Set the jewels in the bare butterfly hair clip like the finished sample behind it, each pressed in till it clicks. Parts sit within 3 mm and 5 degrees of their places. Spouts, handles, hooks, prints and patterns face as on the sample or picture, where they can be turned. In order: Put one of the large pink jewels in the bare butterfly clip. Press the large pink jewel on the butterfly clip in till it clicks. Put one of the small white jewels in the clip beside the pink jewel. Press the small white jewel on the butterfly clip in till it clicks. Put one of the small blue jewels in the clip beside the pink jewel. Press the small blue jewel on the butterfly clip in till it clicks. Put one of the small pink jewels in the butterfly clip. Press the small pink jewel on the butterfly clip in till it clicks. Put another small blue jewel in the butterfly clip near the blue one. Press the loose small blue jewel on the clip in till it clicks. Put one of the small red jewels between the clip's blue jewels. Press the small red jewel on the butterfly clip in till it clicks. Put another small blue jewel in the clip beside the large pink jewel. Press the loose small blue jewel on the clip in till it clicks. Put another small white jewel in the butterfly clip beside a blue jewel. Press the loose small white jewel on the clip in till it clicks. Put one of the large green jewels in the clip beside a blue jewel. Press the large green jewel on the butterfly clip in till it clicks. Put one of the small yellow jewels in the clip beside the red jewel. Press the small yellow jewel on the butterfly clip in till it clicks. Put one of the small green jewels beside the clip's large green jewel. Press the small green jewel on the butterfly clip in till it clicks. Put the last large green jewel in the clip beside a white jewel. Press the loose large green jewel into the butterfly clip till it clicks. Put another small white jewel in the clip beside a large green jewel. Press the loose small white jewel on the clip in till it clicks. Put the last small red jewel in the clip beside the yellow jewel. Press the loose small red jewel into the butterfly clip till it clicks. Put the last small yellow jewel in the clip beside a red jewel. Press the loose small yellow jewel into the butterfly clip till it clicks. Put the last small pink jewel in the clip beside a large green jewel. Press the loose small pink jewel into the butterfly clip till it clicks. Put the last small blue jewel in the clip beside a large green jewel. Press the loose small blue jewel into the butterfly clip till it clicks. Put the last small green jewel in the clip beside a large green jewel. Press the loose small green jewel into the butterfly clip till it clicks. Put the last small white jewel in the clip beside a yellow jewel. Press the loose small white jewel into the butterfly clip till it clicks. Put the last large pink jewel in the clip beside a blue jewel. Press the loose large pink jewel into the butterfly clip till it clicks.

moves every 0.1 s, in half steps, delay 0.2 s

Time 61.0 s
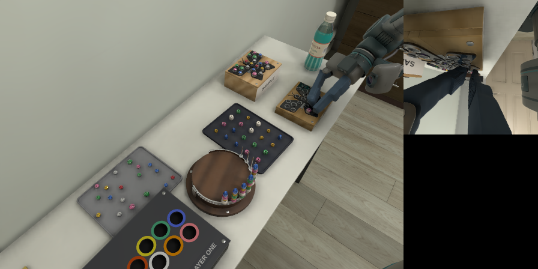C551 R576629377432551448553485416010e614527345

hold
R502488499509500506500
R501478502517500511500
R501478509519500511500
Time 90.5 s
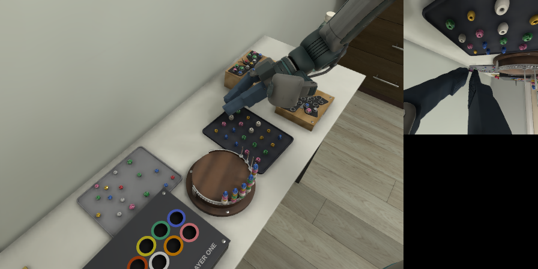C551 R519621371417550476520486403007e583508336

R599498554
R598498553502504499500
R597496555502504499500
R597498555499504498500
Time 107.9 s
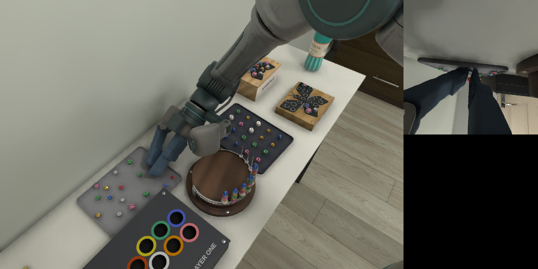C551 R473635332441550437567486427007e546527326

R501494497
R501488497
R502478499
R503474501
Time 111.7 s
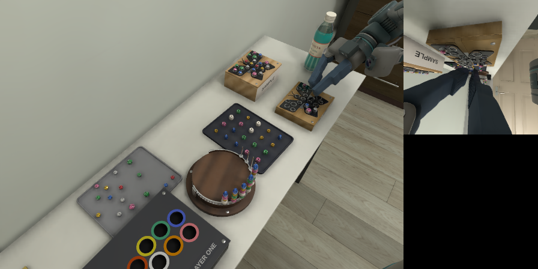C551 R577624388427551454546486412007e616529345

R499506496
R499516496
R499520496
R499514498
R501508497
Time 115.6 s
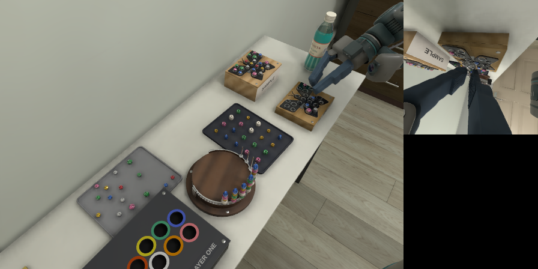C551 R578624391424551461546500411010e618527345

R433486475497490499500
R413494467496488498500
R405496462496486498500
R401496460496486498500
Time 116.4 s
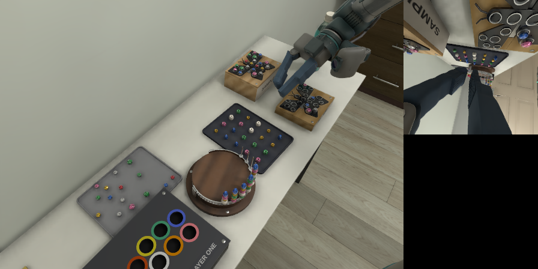C551 R549618380431552449558496418010e599520343

R415496451496488498500
R416496450496486498500
R420498448496486498500
R423498446496486498500
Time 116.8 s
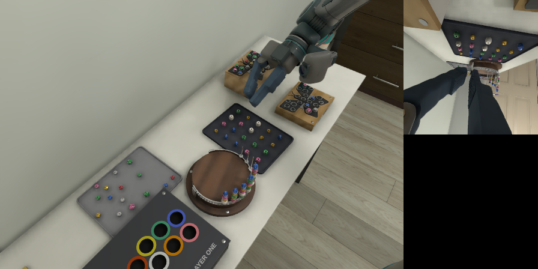C551 R532618372437552442564493424010e585519341

R429496444496488498500
R432496442496488498500
R434498438498486497500
R435504435497486495500
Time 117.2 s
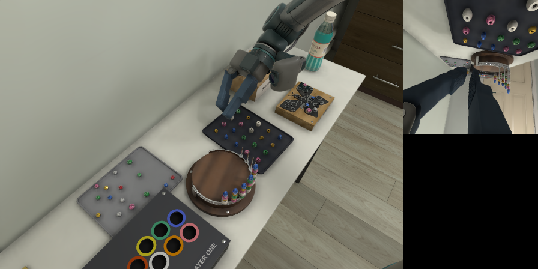C551 R514618360445551434572488432010e573520338

R438510436497486495500
R442520435496488498500
R446528433496488498500
R449534435498488497500
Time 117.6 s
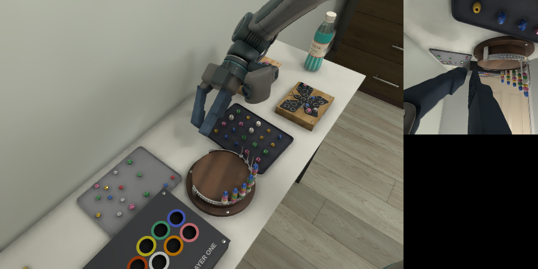C551 R502619349453551428577485439010e561521333

R453536440498488497500
R462530451499490498500
R474524462499494498500
R486512478
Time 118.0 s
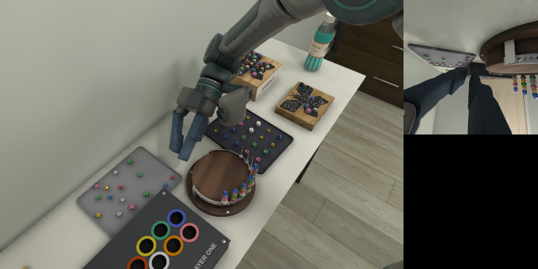C551 R490626336461551423582481446010e551526329

R495508489
R499502496500500500500
hold
hold
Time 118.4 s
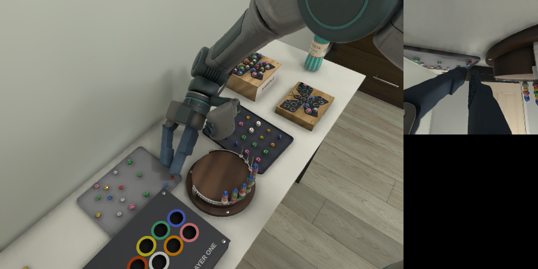C551 R485631329465550421584480450010e547529327

hold
R499506496
R498512494
R499514496
R501508497
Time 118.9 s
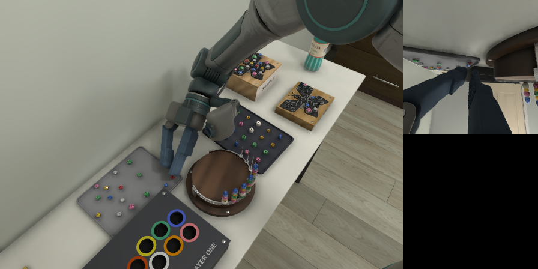C551 R485631329465550421584480450010e547530327

R501504497
R501502497
R497500499
R496498501
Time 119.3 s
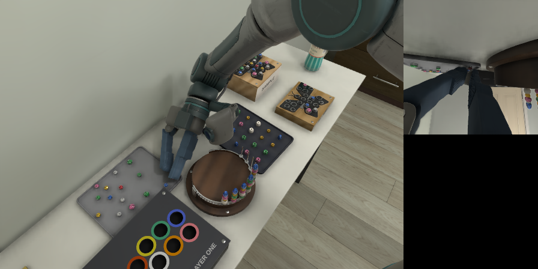C551 R485634328465550421584480450010e546532328

R492496503
R491498504
R491498504
R494496502
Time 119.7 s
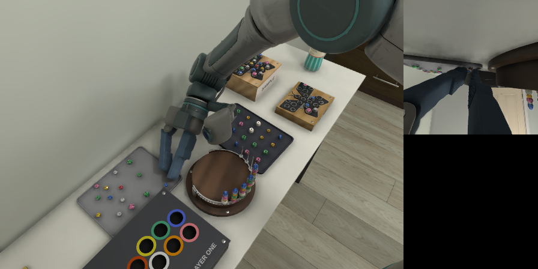C551 R484634329465550421584480450010e546533328

R498490501
R501486497501498502500
R502480496502496503500
R503478493503494505500
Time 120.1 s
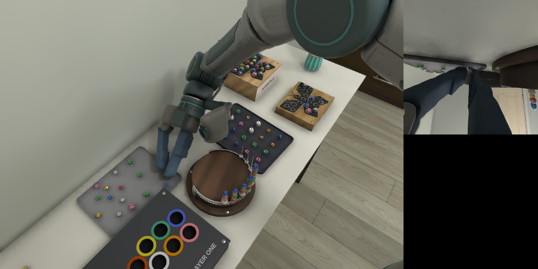C551 R482634330465550421584480450010e545534328

R503482493504494507500
R502490492504494507500
R501494494
R501496497501498502500
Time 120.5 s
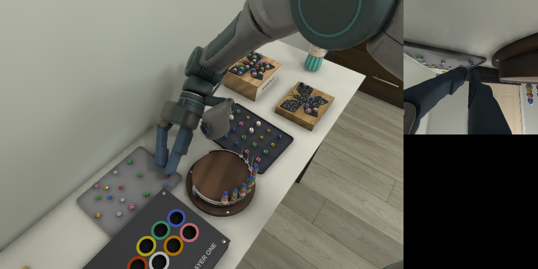C551 R482631329466551421587484453010e545530327

hold
hold
R499504496
R497512492
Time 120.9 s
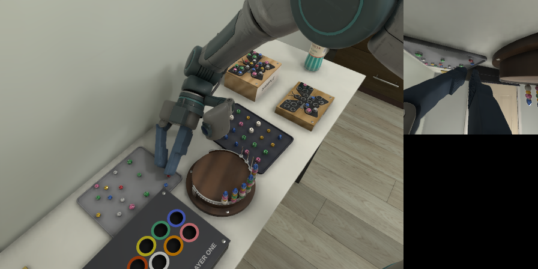C551 R482630329467551421588486454010e545530326

R497518492
R499516496
R501512497
R501506497
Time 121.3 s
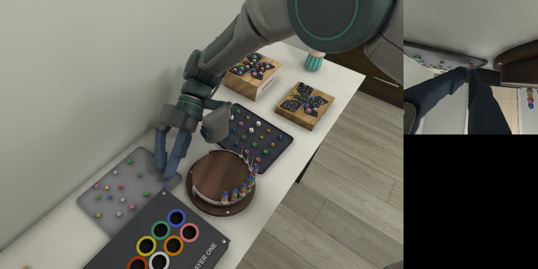C551 R482632328467551421588486454010e544532326

R501504497500500500500
hold
R499500498
hold
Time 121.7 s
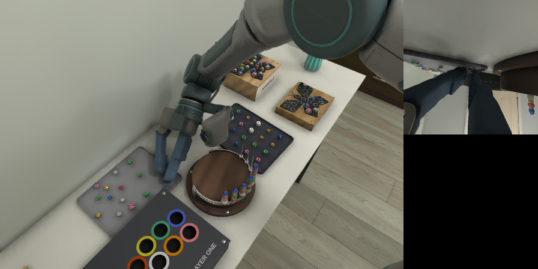C551 R482635328467551421588486454010e544534327

R499498498
hold
R501498497
hold
R501498497500500500503
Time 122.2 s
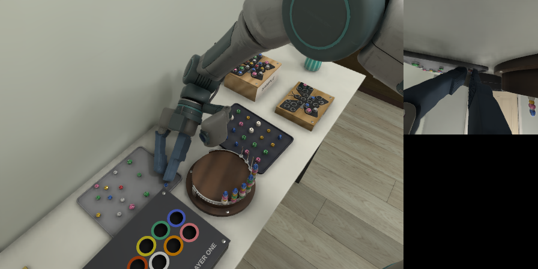C551 R481635328467551420588485454010e544534327

R501498497500500500503
R501498497500500500496
hold
hold
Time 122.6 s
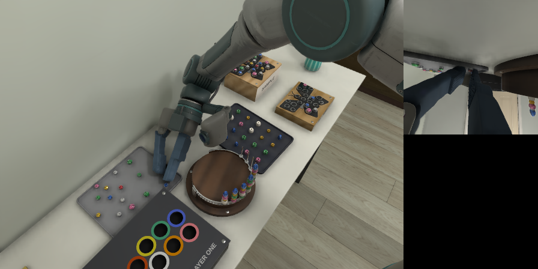C551 R481635328467551420588485454009e544535327

hold
hold
R501494497
R502488499
R503478501
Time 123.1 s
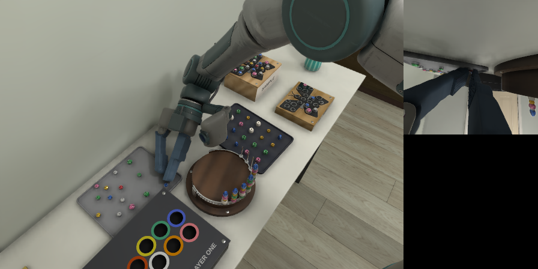C551 R481635328467551420588485454007e544535327

R503474501
R503480501
hold
hold
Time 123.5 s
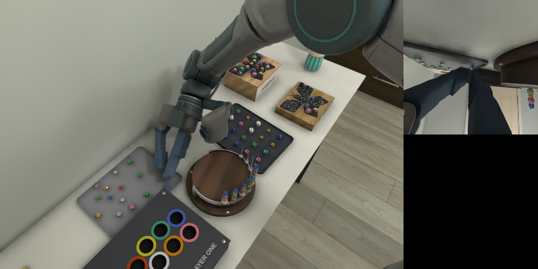C551 R482632328467551420588485454006e544532326

hold
R512482504500502500500
R525466512500504500500
R549452527500508500500
R569452538500510500500
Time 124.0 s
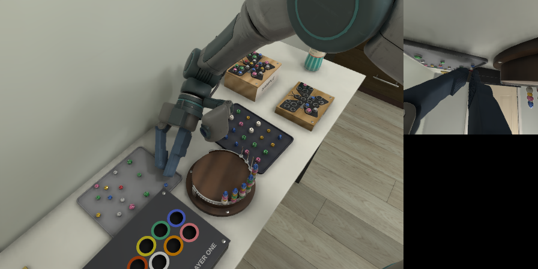C551 R482632328467551420588485454006e545531327

R583462548500512500500
R587476550500514500500
R589490551500514500500
R589494551500514500500
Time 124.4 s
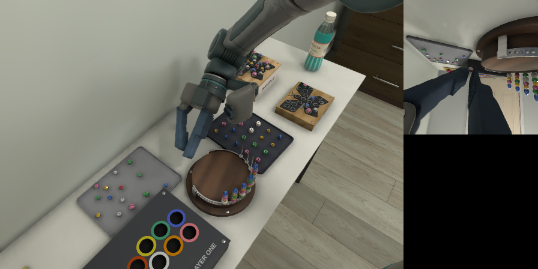C551 R495622337461551423584485448006e555521330

R589498551500514500500
R589496551500514500500
R589496551502514499500
R588496549502514499500
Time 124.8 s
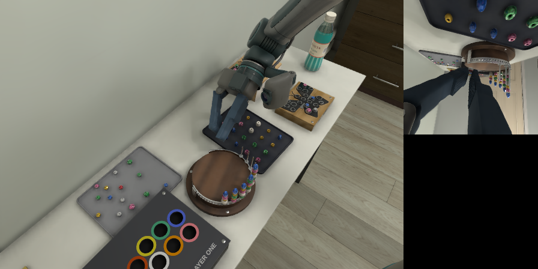C551 R513621348453550428578486439006e569518335

R588498549500512500500
R589498551500512500500
R588498552499514498500
R589496551502514499500
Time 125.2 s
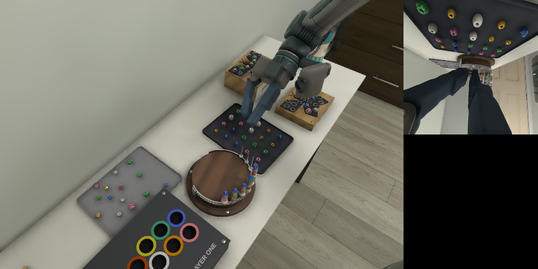C551 R532621359445550433571486431006e583518340

R588498549500514500500
R588498549500514500500
R587500550500514500500
R584502547502514499500
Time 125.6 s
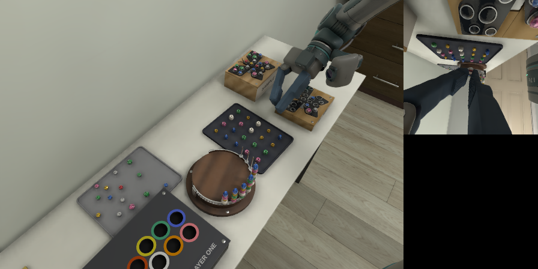C551 R548621369440551438565486425006e596520343

R573506540502512499500
R560508532500510500500
R540508524500506500500
R526504514500504500500
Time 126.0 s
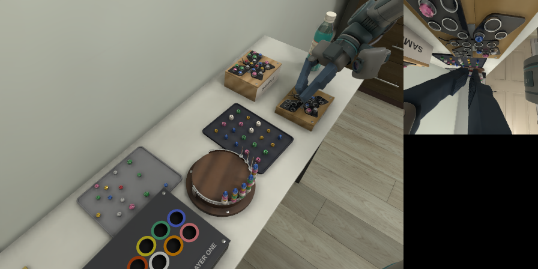C551 R566622379434551445557486419006e608525345

hold
R503498498
R501498497
hold
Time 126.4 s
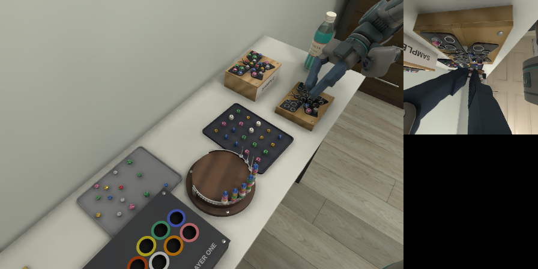C551 R574623384431550447553485417006e613529346

R501500497
R501508497
R501518497
R501520497
R501516497
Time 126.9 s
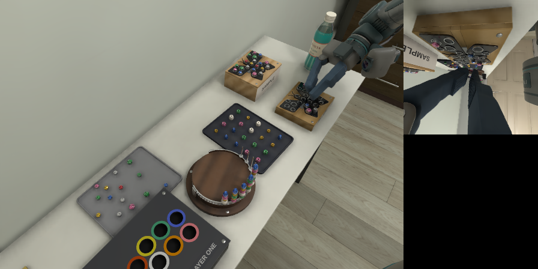C551 R574624384432550447553485417006e613530346

R501510497
R502504499
R502500499
hold
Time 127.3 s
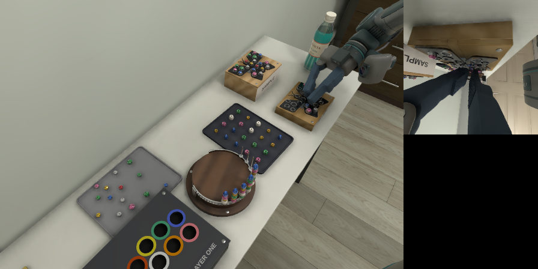C551 R574628384432550447553485417006e613533347

hold
hold
R501496497502500499504
hold
R501496497500500500500
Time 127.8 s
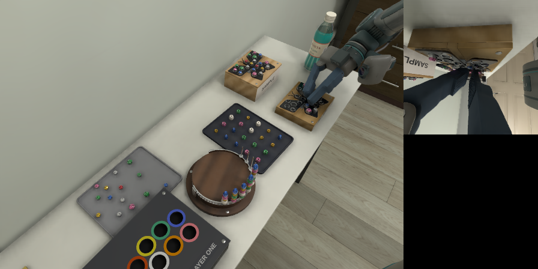C551 R574629384432551447553485417006e613533347

R501498497
hold
hold
hold
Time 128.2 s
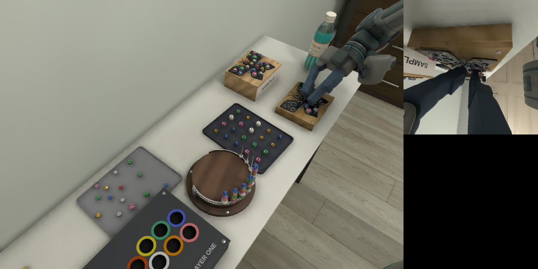C551 R574629384432551447553485417010e613533347

hold
R502488496508500504500
R503480498516500509500
R506478508519500511500
R505486518517500511500
R503496515510500508500
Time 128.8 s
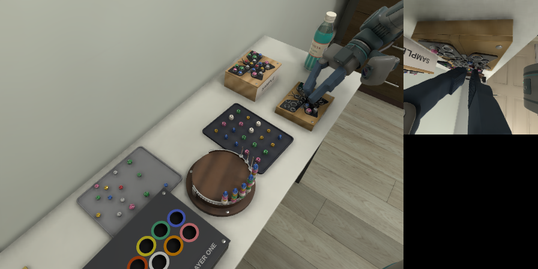C551 R574627384430551450553491416010e614530346

R502502503504500502500
R501506497
R501508497
R501512497
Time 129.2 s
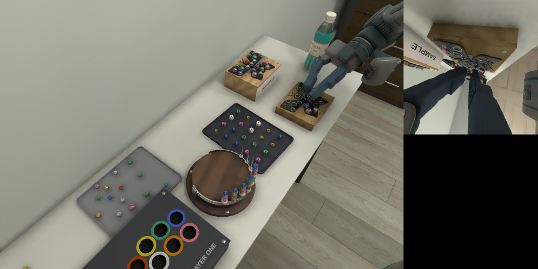C551 R575626387428552454554501416010e615529346

R499514496
R499516496
hold
hold
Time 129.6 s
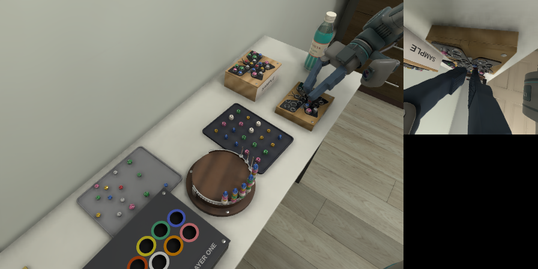C551 R574627387427551454554501416010e615531346

R501500497
R502486499
R502472499
R502458496
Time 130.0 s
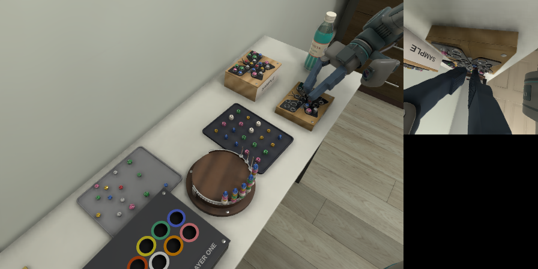C551 R574627387427551454554500416010e615531346

R501450494
R494448492
R479458483500496500500
R461472471497492499500
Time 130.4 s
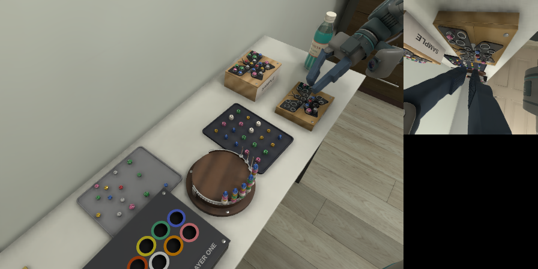C551 R575621387428552454554501416010e615525344

R438486457496490498500
R424494447496488498500
R418496442496488498500
R418496442496488498500
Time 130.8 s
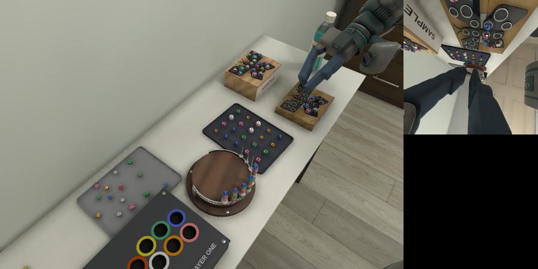C551 R565615380431552450558498419010e609518342

R418496442495488496500
R418496442495486496500
R418498442496486498500
R418498442496488498500
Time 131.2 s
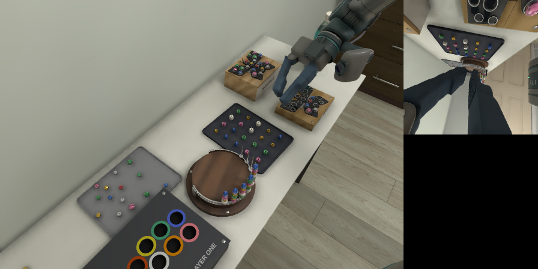C551 R547615368437552442565494424010e597513340

R418498442496488498500
R418496442498488497500
R418496442497488495500
R418498442495488496500
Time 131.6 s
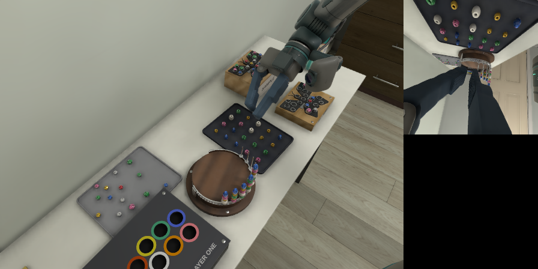C551 R530615357444551435572491431010e584511337

R418502442496488498500
R418508442496488498500
R418516442498488497500
R416526443497488495500
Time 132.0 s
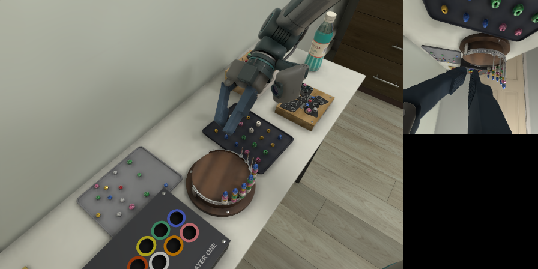C551 R513615345452551429577487438010e571511333

R416532443498488497500
R419538444498488497500
R428538450498490497500
R438536455498492497500
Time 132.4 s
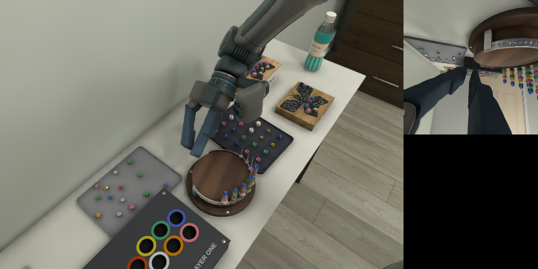C551 R497620334459551424582483445010e557517329

R453530466499494498500
R467524476500496500500
R484516487
R496508493500500500500
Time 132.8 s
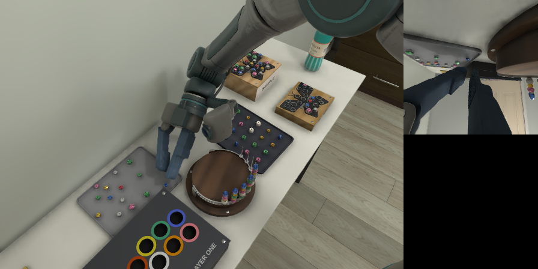C551 R483629325467551420585480451010e546526325

hold
hold
hold
R501506497
R501512497
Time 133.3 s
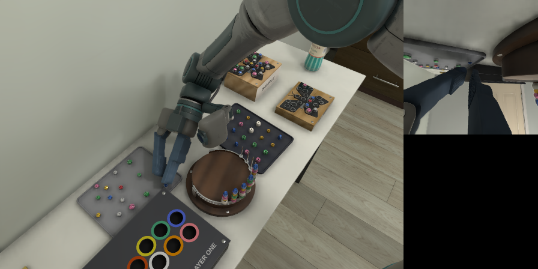C551 R482631324467550420585480452010e544529325

R499514496
R499508498
R501504497
R502500499
